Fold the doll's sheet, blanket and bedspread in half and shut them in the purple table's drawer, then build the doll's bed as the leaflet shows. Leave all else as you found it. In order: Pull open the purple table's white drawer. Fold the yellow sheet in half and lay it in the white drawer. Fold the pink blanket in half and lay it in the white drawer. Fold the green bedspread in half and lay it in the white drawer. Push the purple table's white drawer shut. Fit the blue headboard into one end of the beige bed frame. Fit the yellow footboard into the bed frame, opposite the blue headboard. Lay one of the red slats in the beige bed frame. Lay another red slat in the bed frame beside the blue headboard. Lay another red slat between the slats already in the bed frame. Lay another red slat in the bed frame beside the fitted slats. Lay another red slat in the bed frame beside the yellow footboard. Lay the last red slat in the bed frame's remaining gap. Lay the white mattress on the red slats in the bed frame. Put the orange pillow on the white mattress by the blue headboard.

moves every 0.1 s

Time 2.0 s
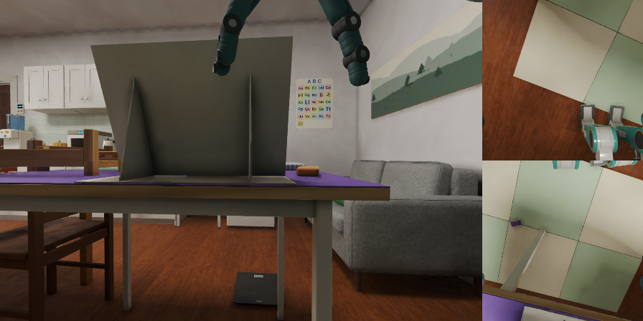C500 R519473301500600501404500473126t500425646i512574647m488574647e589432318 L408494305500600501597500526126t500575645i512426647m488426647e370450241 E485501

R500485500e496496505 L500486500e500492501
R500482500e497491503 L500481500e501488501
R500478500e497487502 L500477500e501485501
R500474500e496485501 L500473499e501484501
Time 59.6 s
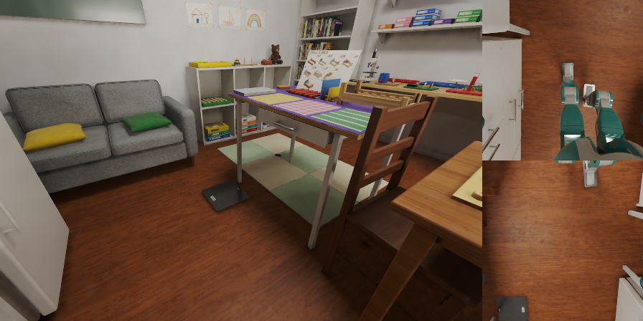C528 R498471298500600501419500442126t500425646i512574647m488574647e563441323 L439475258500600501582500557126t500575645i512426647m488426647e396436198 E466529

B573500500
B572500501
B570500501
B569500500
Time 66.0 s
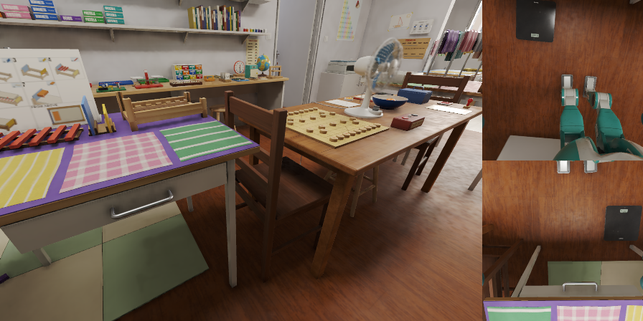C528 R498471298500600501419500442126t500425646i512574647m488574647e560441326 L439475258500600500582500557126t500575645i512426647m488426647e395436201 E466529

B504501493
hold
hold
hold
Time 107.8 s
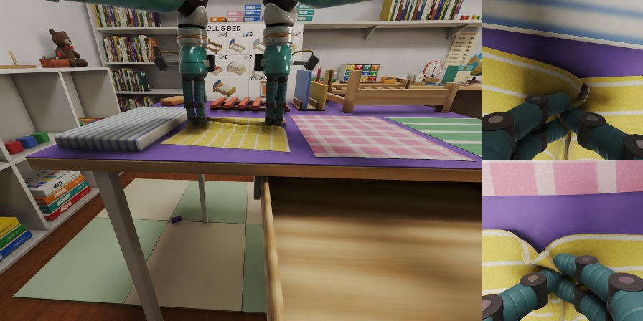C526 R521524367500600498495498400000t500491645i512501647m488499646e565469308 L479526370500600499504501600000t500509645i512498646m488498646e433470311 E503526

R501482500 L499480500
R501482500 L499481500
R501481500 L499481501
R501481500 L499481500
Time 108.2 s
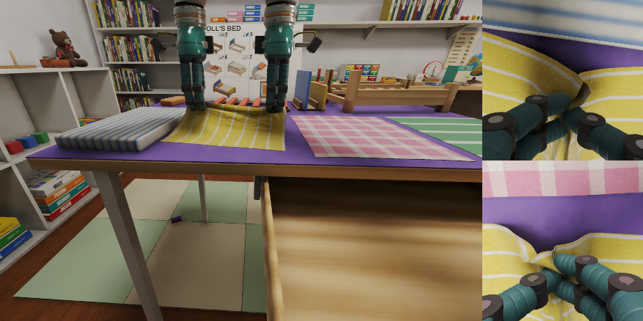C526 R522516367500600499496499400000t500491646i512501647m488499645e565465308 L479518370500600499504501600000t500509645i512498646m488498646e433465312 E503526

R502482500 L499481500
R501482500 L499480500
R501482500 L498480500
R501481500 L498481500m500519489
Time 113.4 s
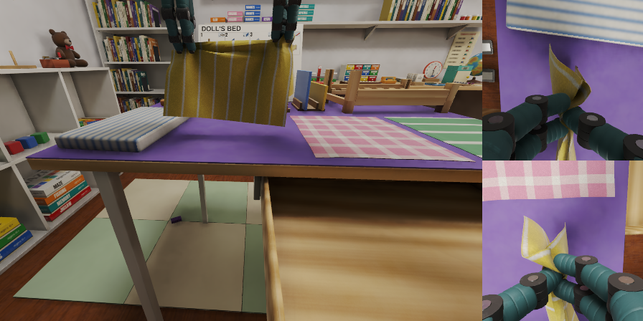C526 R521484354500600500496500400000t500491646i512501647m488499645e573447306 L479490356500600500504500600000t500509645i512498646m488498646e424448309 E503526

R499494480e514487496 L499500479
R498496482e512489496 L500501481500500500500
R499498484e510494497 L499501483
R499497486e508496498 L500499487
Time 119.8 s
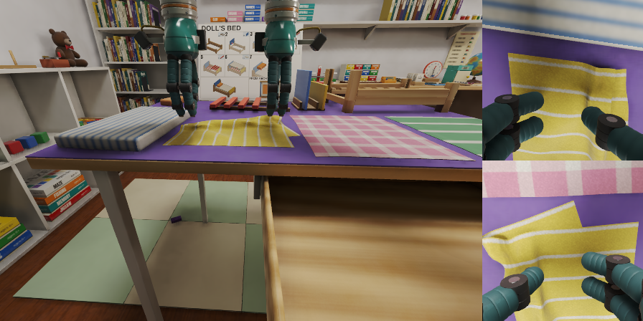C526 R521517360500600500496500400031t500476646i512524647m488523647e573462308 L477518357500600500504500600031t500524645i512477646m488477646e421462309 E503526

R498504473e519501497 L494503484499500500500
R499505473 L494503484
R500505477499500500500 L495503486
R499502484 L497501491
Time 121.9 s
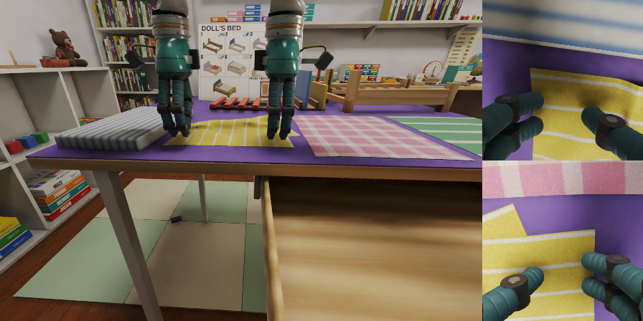C526 R520525348499600498496498400031t500476646i512524647m488523647e582466306 L475526350500600499504501600030t500524645i512477646m488477646e415466306 E503526

R500504500 L500506500
R500505499 L500505501
R500505499 L500505501
R500505500 L501506500
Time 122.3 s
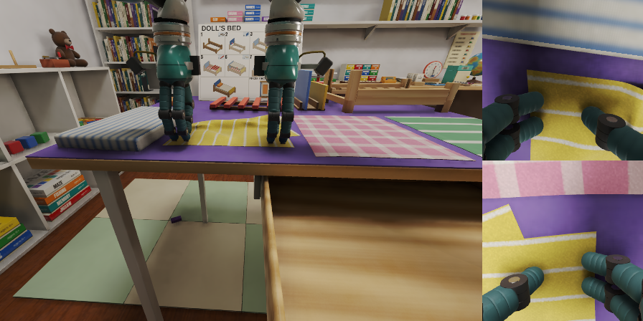C526 R521527347500600499496499400031t500476646i512524647m488523647e582467306 L475528350500600499504501600030t500524645i512477646m488477646e415467306 E503526

R500505500 L501506500
R500504500 L500504500
R500500500 L500500500
Lt500497500i500502500m500502500
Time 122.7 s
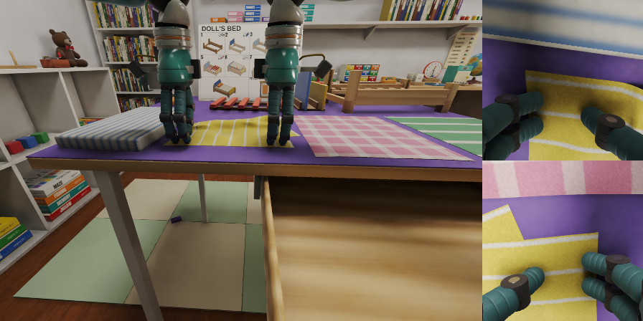C526 R521528348500600499496499400030t500476645i512524647m488523647e582468306 L476529350500600499504501600030t500524645i512477646m488477646e415468307 E503526

L500500500t500493498i500505499m500505499
Lt500490497i500507498m500507498
Li500507498m500507498
Lt500494499i500506499m500505499
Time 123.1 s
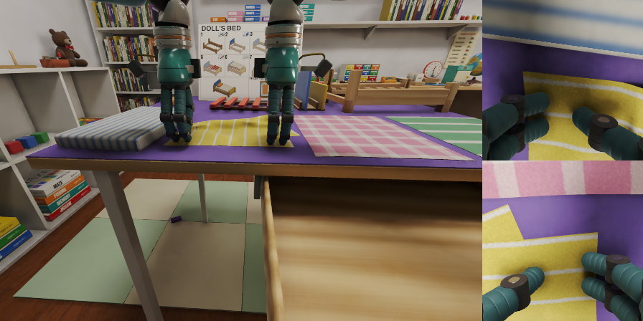C526 R521528348500600499496499400030t500476645i512524647m488523647e582468306 L476529350500600499504501600016t500515643i512482645m488483645e415467306 E503526

Lt500509503i500495502m500494502
R500502500 L500502500t500510503i500493502m500493502
L500503500
R500503500t500499500 L500504500t500505501
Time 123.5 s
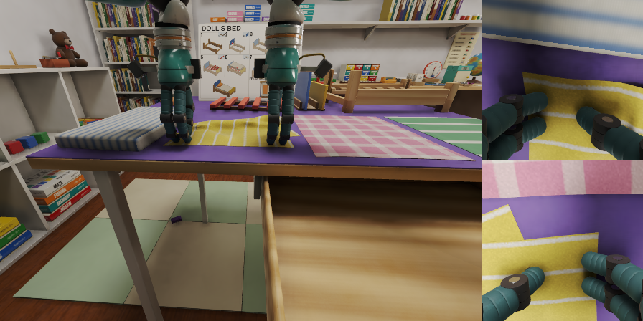C526 R521528348500600499496499400030t500476645i512524647m488523647e582468306 L476529350500600499504501600024t500520644i512479646m488479646e415468307 E503526

Lt500505501i500497501
R500503500499500500500 Li500496501m500498501
Lt500506502m500497501
Lt500507502
Li500495501
R500504500t500499501 Lt500508502m500496501
Lt500509502i500495501
Li500495502m500496502
L499505500m500496502
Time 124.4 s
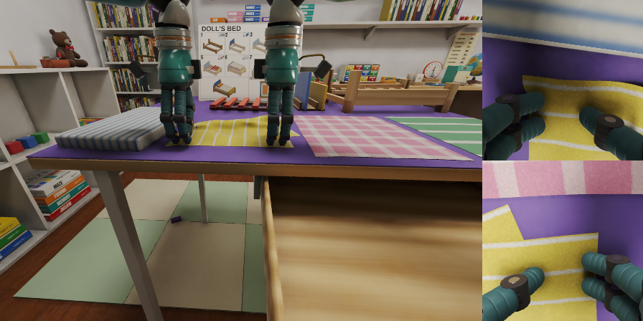C526 R521528348500600499496499400030t500476645i512524647m488523647e582468306 L476529350500600499504501600028t500523645i512477646m488478646e415468307 E503526

Rt500504501i500495500m500495500 Lt500500502i500502501m500503501
R500503499t500504500 L499504500t500497501i500505500m500505500
Rt500505500i500495500m500495500 Lt500496500i500505500m500505500
Rt500506500i500495500m500495500 Lt500494500i500506500m500506500
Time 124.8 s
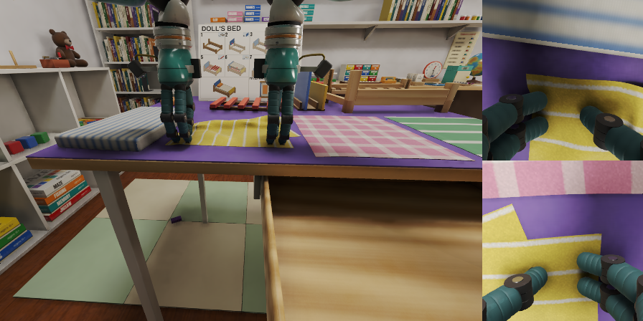C526 R520528348500600499496499400023t500479645i512519647m488519647e582468306 L476529350500600500504500600024t500523646i512480647m488482647e415468307 E503526

Ri500495500m500495500 Lt500494500i500505500m500505500
Rt500505500i500495500m500495500 Lt500495500i500505500m500505500
R500504500t500505500i500495500m500495500 Lt500495500i500505500m500505500
Rt500505500i500495500m500495500 Lt500495500i500505500m500505500
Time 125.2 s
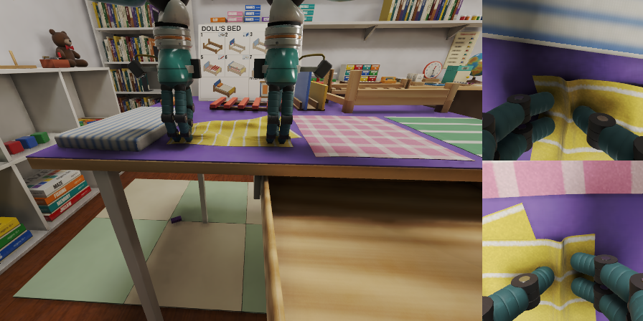C526 R520528348500600499496499400012t500485645i512514647m488514647e582468306 L476529350500600499504500600013t500517645i512486647m488487647e415468307 E503526

Rt500504500i500495500m500495500 Lt500495500i500505500m500505500
Rt500504500i500495500m500495500 Lt500495500i500505500m500505500
Rt500504501i500495500m500495500 Lt500495500i500505500m500505500
Ri500495500m500495500 Lt500496500i500505500m500505500
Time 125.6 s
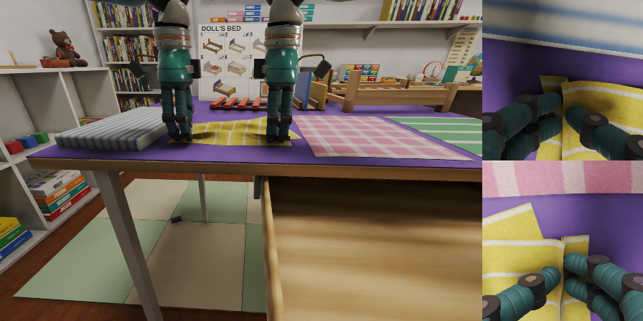C526 R520528348499600499496499400001t500490645i512508647m488508647e582468306 L476529350500600499504501600001t500510645i512491647m488493647e415468307 E503526

Rt500504501i500495500m500495500 Lt500496500i500505500m500505500
Rt500505500i500494500m500494500 Lt500495500i500505500m500505500
Rt500500499i500494500m500493500 L499504500t500499500i500505500m500506500
R500504499t500508496i500493497m500492496 L499504500t500498499i500504499m500502499
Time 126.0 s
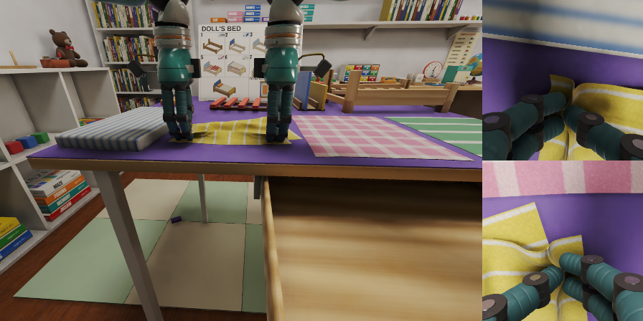C526 R520528348499600499496499400000t500492646i512505648m488506648e582468306 L476529350500600499504501600000t500509646i512495647m488495648e415468307 E503526

R501504500t500519490i500485492m500484492 Lt500487494i500510495m500511495
Rt500529483i500479487m500478487 Lt500476487i500517490m500518490
Rt500530483m500477487 Lt500471483i500521488m500522488
hold
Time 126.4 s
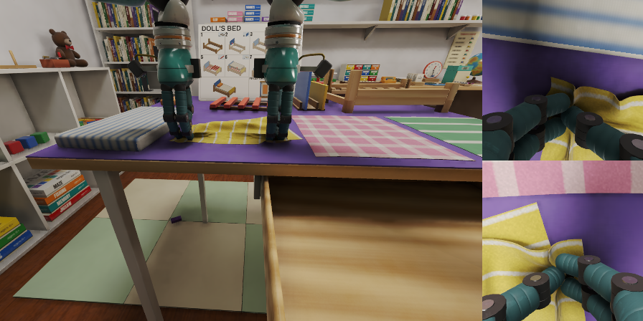C526 R520528348499600499496499400000t500493645i512502646m488505647e582468306 L476529350500600499504501600000t500507645i512498646m488496647e415468307 E503526

Rt500528483 Lm500522488
hold
R500504500
hold
L500504499
hold
hold
L499505500
hold
L499504499
hold
R501505500
R501504500
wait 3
R501502500 L499503500
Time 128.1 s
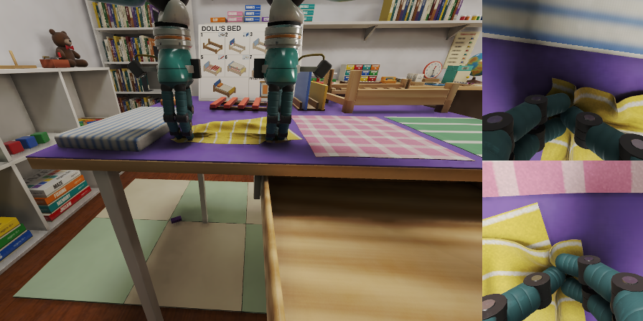C526 R520528348499600499496499400000t500493645i512502646m488506647e582468306 L476529350500600499504501600000t500507645i512498646m488496647e415468307 E503526

R501500500 L499500500
R501495500 L499496500
R500490500 L500490500
R500484501501500499500 L500484500t500474484
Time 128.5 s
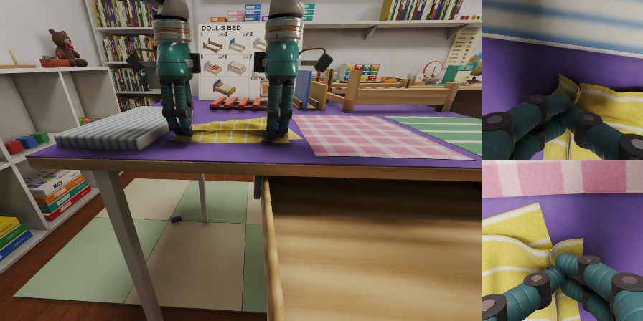C526 R520525348500600499496499400000t500494645i512502646m488506647e582467306 L476526350500600499504501600000t500507645i512498646m488496647e415467307 E503526

R500480501 L500480500
R500477500 L500478500
R500477500 L500477500
R500475500 L500475500
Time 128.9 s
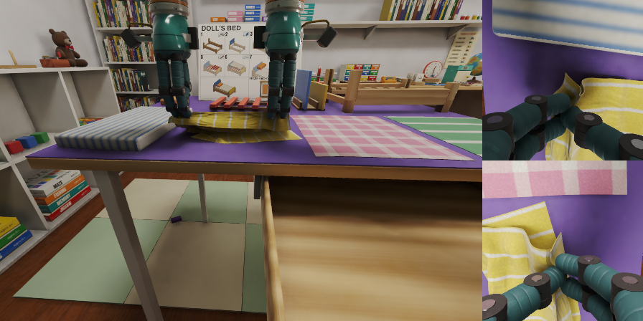C526 R520515348500600499496499400000t500494645i512502646m488506647e581462306 L476516350500600499504501600000t500507645i512498646m488496647e415462307 E503526

R501475500 L500476500
R500475499 L500475499
R500475498 L500475498
R500475497e500484499 L500475497
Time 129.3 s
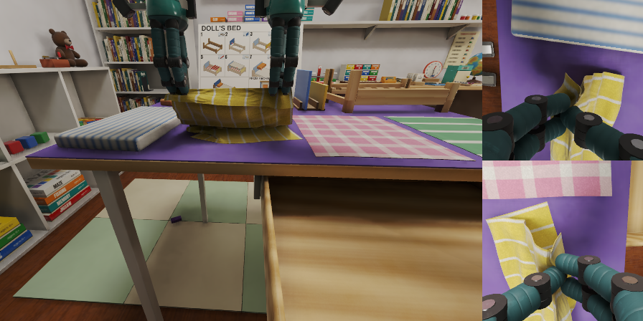C526 R521504347500600500496500400000t500494645i512502646m488506647e581457306 L476506349500600499504501600000t500507645i512498646m488496647e415457307 E503526

R500475497 L499475497
R500475496 L499475496
R500476496 L499475496
R499476495 L500476495
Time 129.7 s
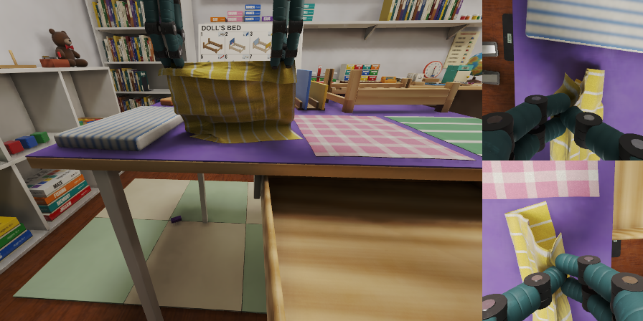C526 R520493345500600500496500400000t500494645i512502646m488506647e581451306 L475495348500600499504501600000t500507645i512498646m488496647e415452306 E503526

R500477495 L500477494
R500477494 L500478494e500481497
R500478493e502482497 L500478493e498478496
R499477491e502477495 L499478491e499481495
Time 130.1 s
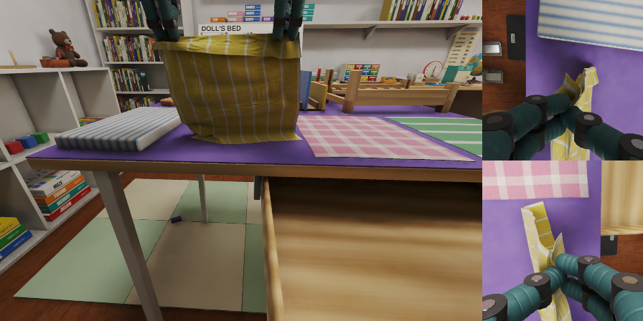C526 R520484342500600500496500400000t500494645i512502646m488506647e581445304 L475485345500600499504501600000t500507645i512498646m488496647e415445305 E503526

R499478490e502480495 L499478489e498481494
R499477488e503480494 L499477487e498478493
R500478486e504479493 L499478485e497482493
R499478483e504481493 L499479484e496483492
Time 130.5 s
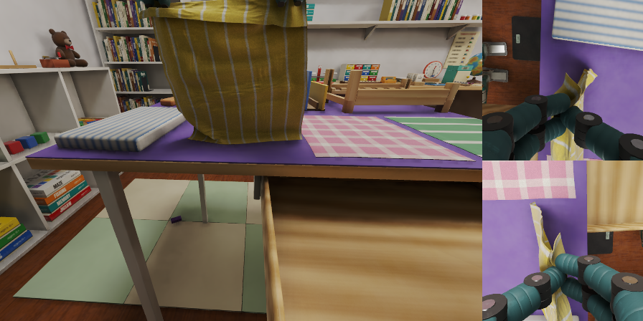C526 R520474337501600500496500400000t500494645i512502646m488506647e582436302 L475476339500600499504501600000t500507645i512498646m488496647e413437302 E503526

R499480482e504486494 L499481483e495482491
R499482482e505484493 L499482481e496484491
R499484481e505482491 L499484480
R499487481e505486492 L499487481
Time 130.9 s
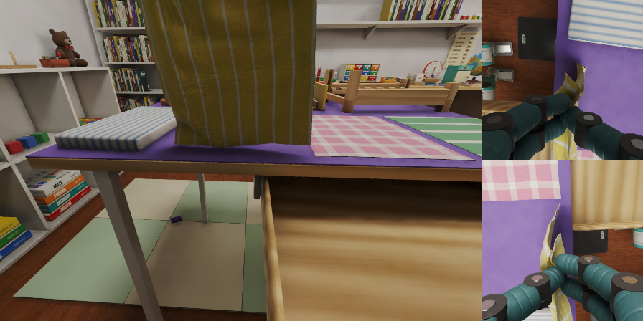C526 R520467328501600500496500400000t500494645i512502646m488506647e584429299 L475468331500600499504501600000t500507645i512498646m488496647e411430298 E503526

R498488481e505491494 L499488481
R498490480e505493495 L499490480
R499491478e505493495 L499491479
R499492477e506494495 L499492477
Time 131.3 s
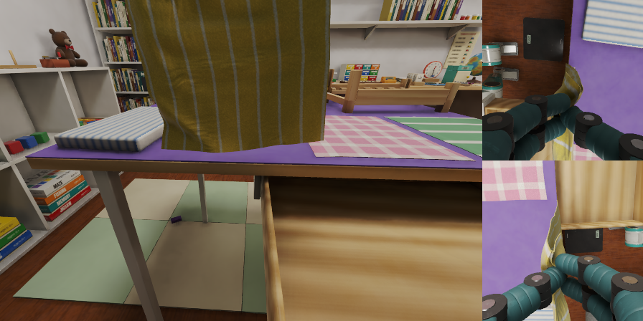C526 R519463319501600500496500400000t500494645i512502646m488506647e586425296 L474464322500600499504501600000t500507645i512498646m488496647e408428295 E503526

R498493477e505494495 L499493476
R498494477 L499495477
R499496478 L499497479
R499497482 L499497482
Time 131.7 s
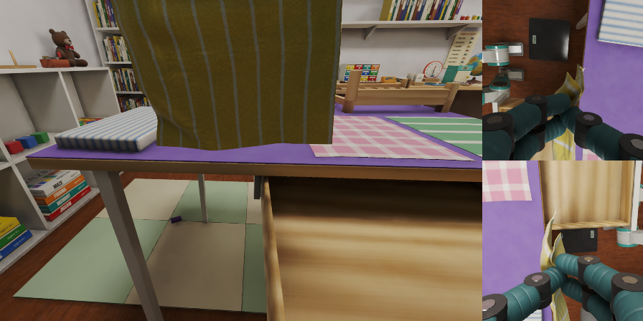C526 R519461310501600500496500400000t500494645i512502646m488506647e588422294 L474462312500600499504501600000t500507645i512498646m488496647e406426293 E503526

R499498486 L499498486
R499499491 L499499491
R499500494 L500500494
R500500497
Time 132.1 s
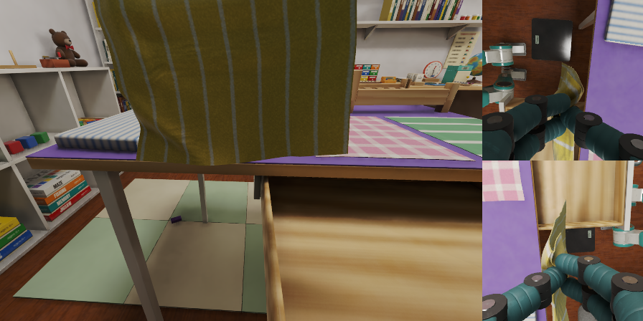C526 R519460306501600500496500400000t500494645i512502646m488506647e589422294 L474462308500600499504501600000t500507645i512498646m488496647e404425291 E503526

R500500499500500501500
hold
hold
hold
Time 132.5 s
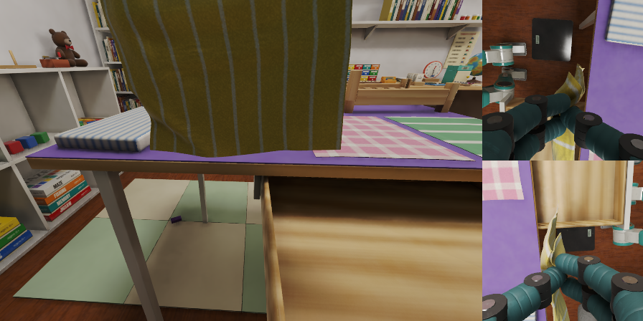C526 R519460306500600500496500400000t500494645i512502646m488506647e589422294 L474462308500600499504501600000t500507645i512498646m488496647e404425291 E503526

hold
hold
hold
hold
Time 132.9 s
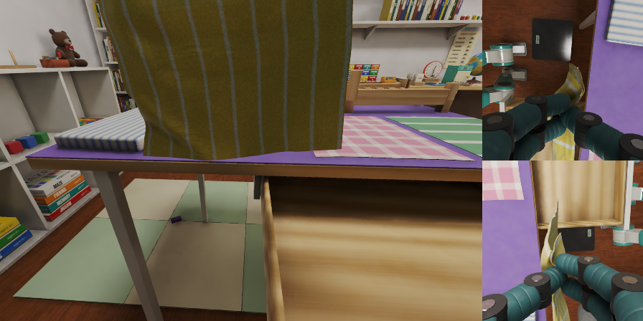C526 R519460306500600500496500400000t500494645i512502646m488506647e589422294 L474462308500600499504501600000t500507645i512498646m488496647e404425291 E503526

hold
hold
hold
hold
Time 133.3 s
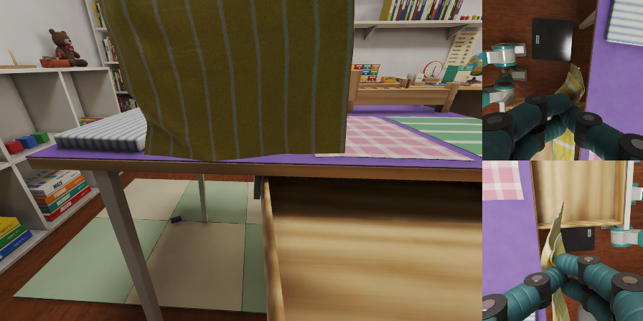C526 R519460306500600500496500400000t500494645i512502646m488506647e589422294 L474462308500600499504501600000t500507645i512498646m488496647e404425291 E503526

hold
B500499500
B499496500
B499492500
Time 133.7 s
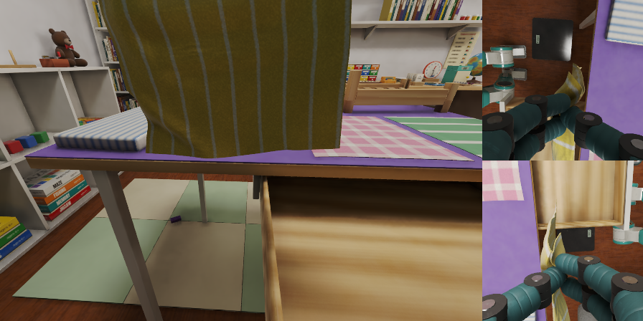C526 R519460306500600500496500400000t500494645i512502646m488506647e589422294 L474462308500600499504501600000t500507645i512498646m488496647e404425291 E503526

B498487500
B498483500
B497479499
R501500500 B497476499
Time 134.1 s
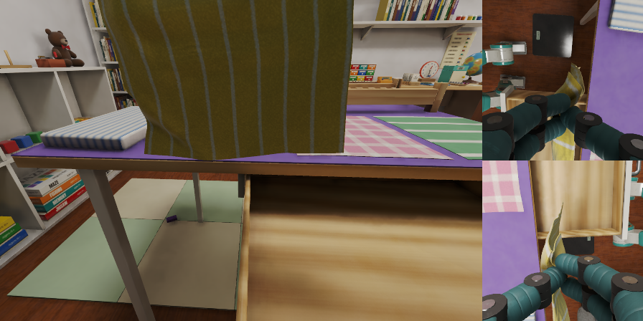C526 R519460306500600500496500400000t500494645i512502646m488506647e588422294 L474462308500600499504501600000t500507645i512498646m488496647e403425292 E503526

B496473500
B496470500
B496467499
B495465499
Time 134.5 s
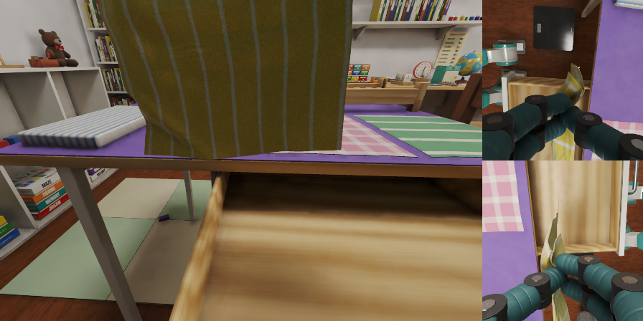C526 R519460306500600500496500400000t500494645i512502646m488506647e587422294 L474462308500600499504501600000t500507645i512498646m488496647e403425292 E503526

B495464500
B495463500
B495462499
B494461499
